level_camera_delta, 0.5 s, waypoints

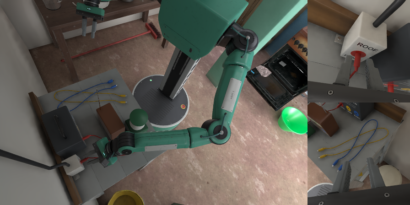R -191 653 651, -10 73 -67, -99 0 15, 30. L -137 850 122, -76 61 -23, -51 -34 79, 25. Base. Camera 923, 16 88 44, 98 -18 0

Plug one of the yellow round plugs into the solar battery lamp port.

R533536441516455502500 L603446520496503493500
